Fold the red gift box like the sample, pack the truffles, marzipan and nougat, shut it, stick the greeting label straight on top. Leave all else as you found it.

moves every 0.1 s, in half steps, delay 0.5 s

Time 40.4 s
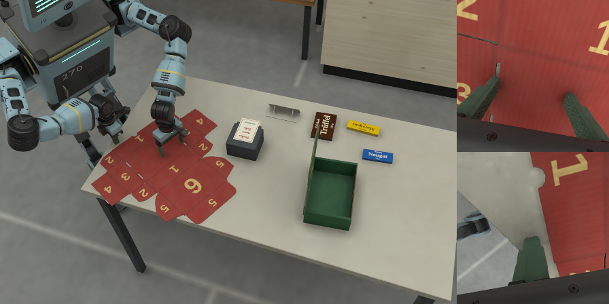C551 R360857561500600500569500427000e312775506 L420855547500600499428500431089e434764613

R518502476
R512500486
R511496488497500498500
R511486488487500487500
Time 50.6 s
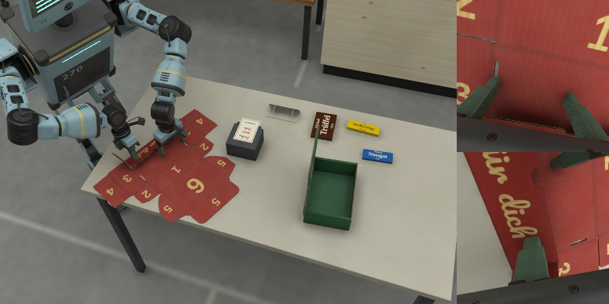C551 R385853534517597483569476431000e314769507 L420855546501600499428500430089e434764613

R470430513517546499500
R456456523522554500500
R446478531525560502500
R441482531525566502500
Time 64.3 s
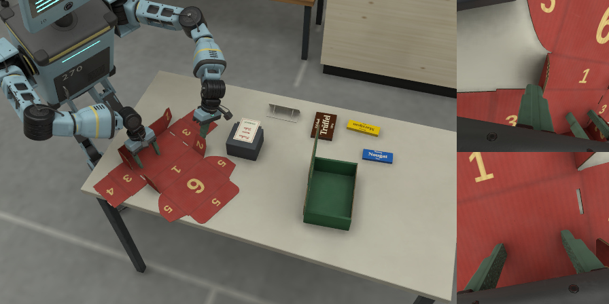C551 R398856534515598485430500429076e325771514 L451842548473592472436461434000e448772636

L477532470513500487500
L482534476509500489500
L488534482506500494500
L490532486
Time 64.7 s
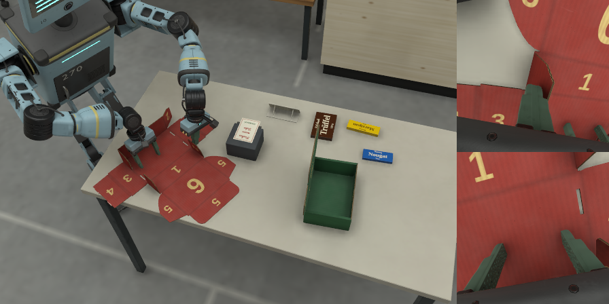C551 R398856534515598485430500429076e325771514 L443843540492599492430489429000e437767617

L496522492
L501514496
hold
hold
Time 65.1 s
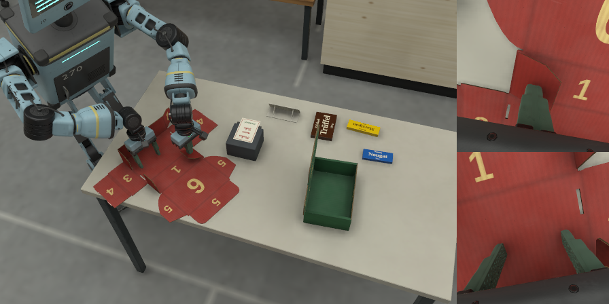C551 R398856534515598485430500429076e325771514 L438849535500600500430500429000e430770609

hold
hold
hold
L507504497
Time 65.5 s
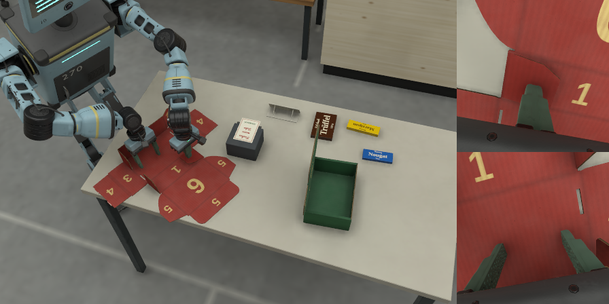C551 R398856534515598485430500429076e325771514 L437852534500600500430500429000e428773607

hold
L507506497
L504504498
hold
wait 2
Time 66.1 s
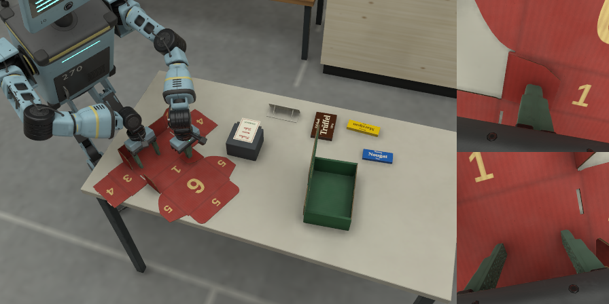C551 R398856534515598485430500429076e325771514 L438853534500600500430500429000e428774606

L504486498500500500520
L507464500500500500536
L516436506
L524420511
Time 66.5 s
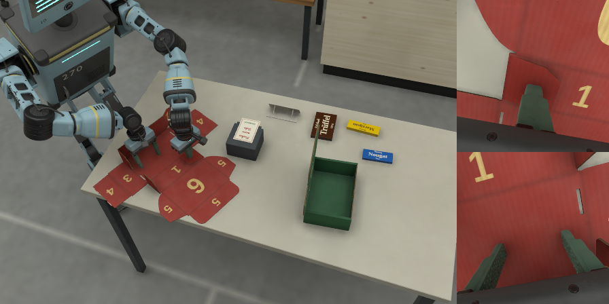C551 R398856534515598485430500429076e325771514 L438853534500600500430500429000e428774606

L539432517e516454523
L546466521502502501500
L539512514
L524544504
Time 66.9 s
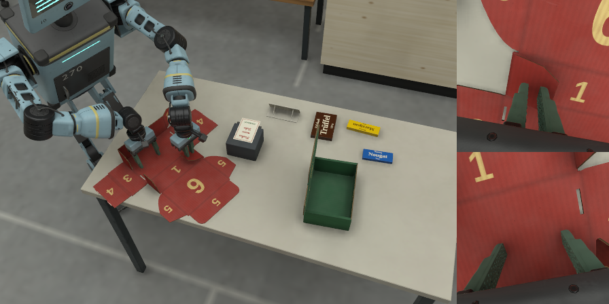C551 R398856534515598485430500429076e325771514 L439845535500600499430500429029e430769608

L510550499
L507536497
L504518498
hold
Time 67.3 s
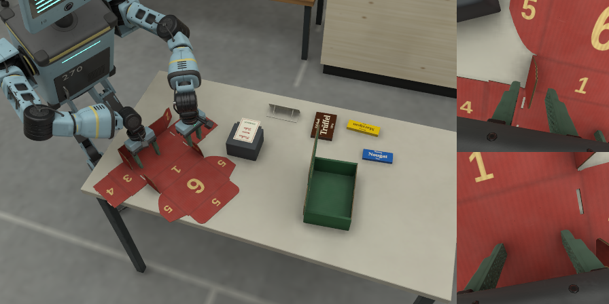C551 R398856534515598485430500429076e325772513 L446835539500600500429500429036e432763612

hold
L502504497500500500474
hold
hold
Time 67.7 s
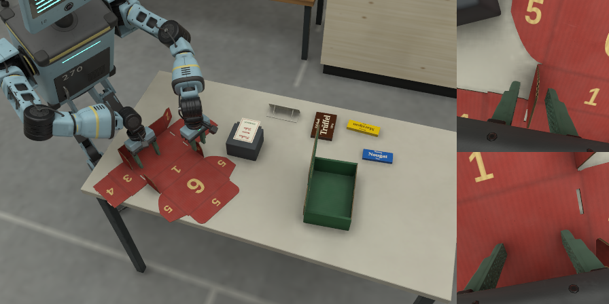C551 R398856534515598485430500429076e325771513 L448844539500600500429500429036e432768611

L503502499
hold
hold
hold
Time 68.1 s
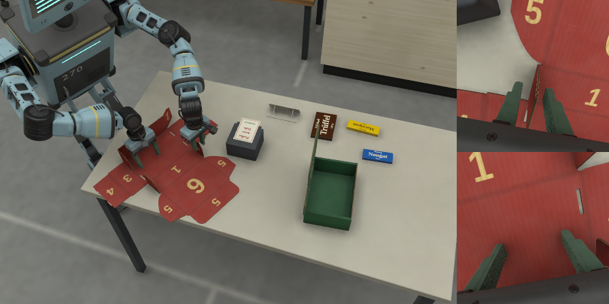C551 R398856534515598485430500429076e325771513 L448844539500600500429500429022e432768611

L504504498500500500497
hold
L504504498502500501497
hold
hold
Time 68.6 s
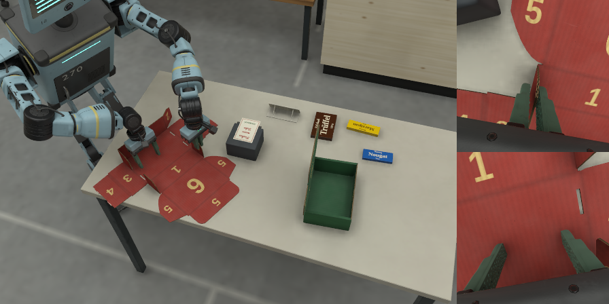C551 R398856534515598485430500429076e325771513 L448844539500600500429500429010e432768611

hold
hold
L504504501500500500506
L503500502499500497500
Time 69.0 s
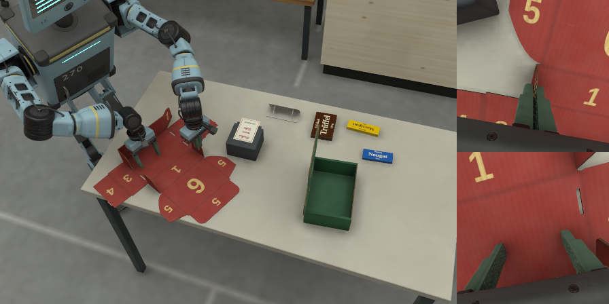C551 R398856534515598485430500429076e325772514 L448844539500600500429500429002e432768611

L497496508497500493500
L489490517494500491500
L481486526491500489500
L472488532490500486500
L466494537488500485500e522458546
L462502539487500487500e524474547
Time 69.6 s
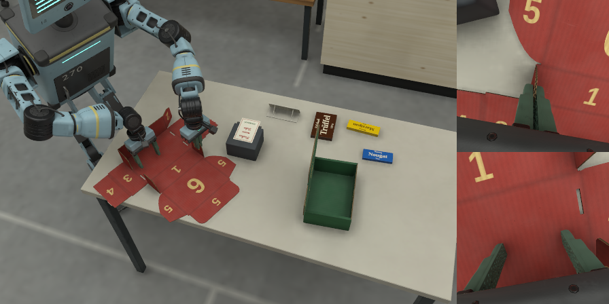C551 R398856534515598485430500429076e325771514 L448843539500600499429499429003e433768612

L461512541487502487500e521486540
L462524539488502485500e518500531
L465532534490502486500e518516524
L470538531491502489500e516524516
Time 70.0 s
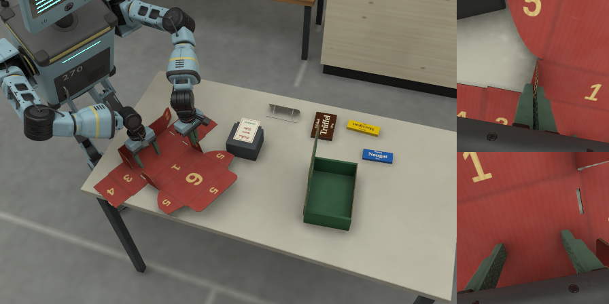C551 R398856535515598485431500428076e325771513 L444841543510599490430500429003e438758620

Re502516501 L476542525492500490500e512530511
L478544522496500492500e513542509
Re505510503 L486540514e510540507
L493538510500502500500e504526501
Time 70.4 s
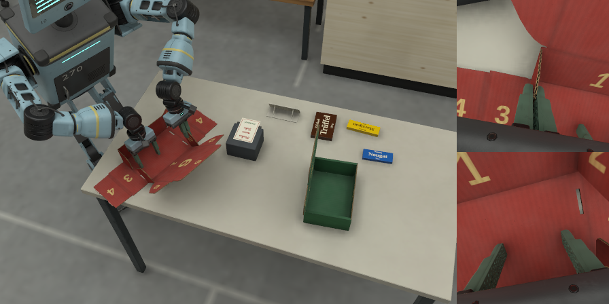C551 R398856535515598485431500428076e325771514 L437840550522595477430500429003e442753629

L499536504496502495500e501520496
L502536501493500493500
L504532498493500493500
L505528496494500494500
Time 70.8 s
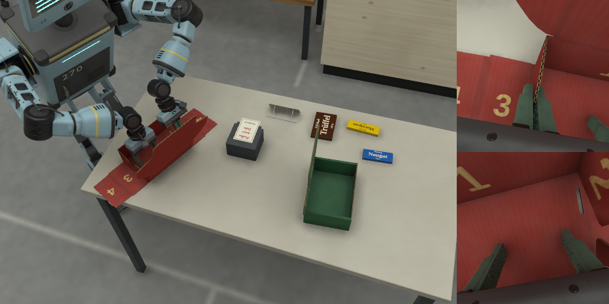C551 R398856535516598485431500428076e326771514 L431847556531590469430500429003e446761632

L505526496
L504524498506500506500
L504522498514500514500
L503520499522500522500
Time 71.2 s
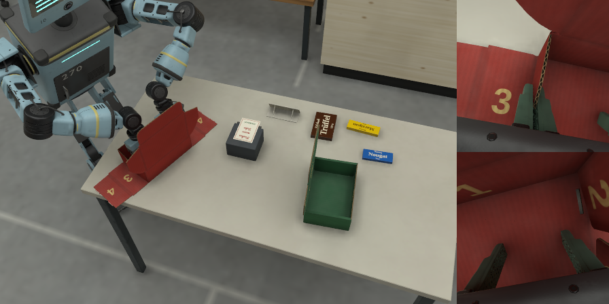C551 R398856535516598485431500428076e326771514 L430851557534587466429500429003e446764632

L503520499525500524500
L503520499520500521500e495498489
hold
hold
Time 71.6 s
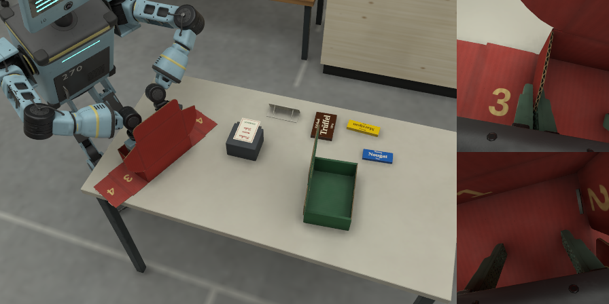C551 R398856535516598485431500428076e326771514 L430854557536586464430500429003e446766632

hold
R498512496502500501460 L503518499503500502490
R496488495502500501460
R494446494502500501460
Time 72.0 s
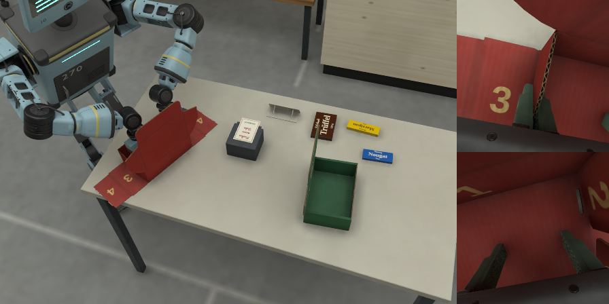C551 R398856535516598485430500428076e326771514 L429854557523595477430500429003e445764630

R496404492500500500460
R485402483502500497461e461442483 L503518499499500504500
R472420470508500491500e433454470 L503518499498500506500
R453448447513500484500e400480455 L503518499496500509500
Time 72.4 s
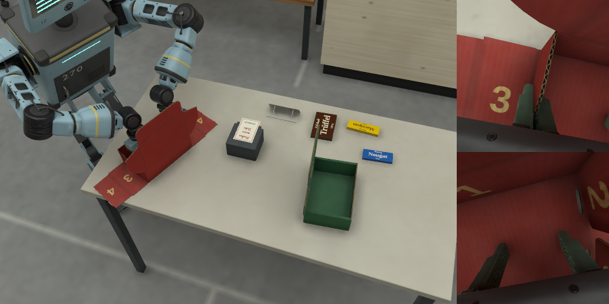C551 R398856535515598485431500428061e325771514 L429854557523595477430500429003e445764630

R437476429518500481500e373506449 L502516501495500511500
R429492419521500476500e357520455 L502518501495500511500
R428502416522500474500 L502518501496500509500
R428514414525500473500 L503518499497500508500
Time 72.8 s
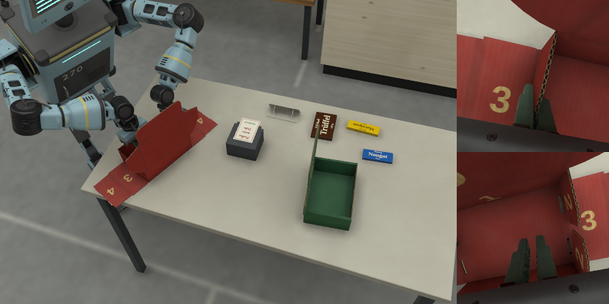C551 R394836531519597488431504428000e316759509 L429854557522595476430498429003e445764631

R426526410529500471500
R428530409529502471500
R432530414527502474500
R438534423525500476500
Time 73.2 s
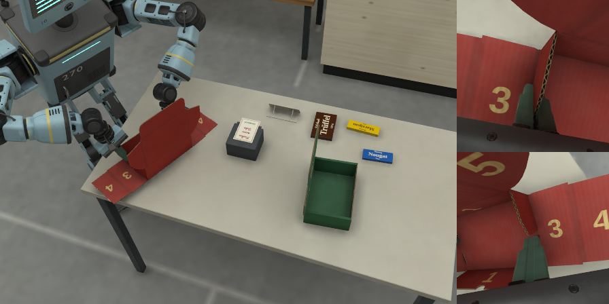C551 R381832517533594500433523430000e294761501 L430854557518594472430492429002e447765634

R448542434522500478500
R473558461514500486500
R498568489507498493500e512530501
R520556513504498498500
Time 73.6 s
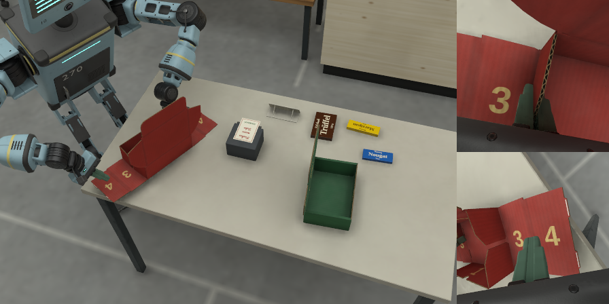C551 R364837496554582520441553440000e260775501 L430854557516594470430490429002e448765635

R528536526
R525520524
R518510517
R511504509
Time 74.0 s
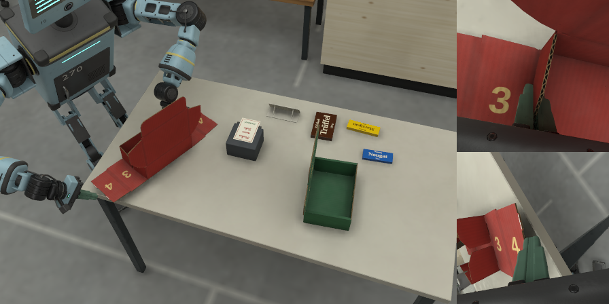C551 R357849487563572529448567447000e256784503 L430854557516594470430490429002e448765635

R506502502
hold
hold
R505488503 L502518501504500501500
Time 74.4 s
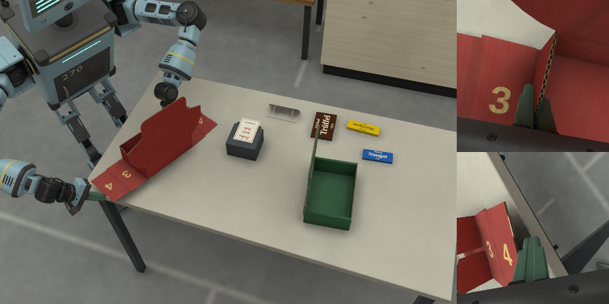C551 R361853492563572530448567447000e260786502 L430854557516594470430490429002e448765635

R512474508500502500510 L502518501507500497500
R517460511498502499500 L502518501509500497500
R522454517497504498535 L503518499509500497500
R528454519496506495500 L503518499509500497500
R532462524496506495532 L502518501509500497500
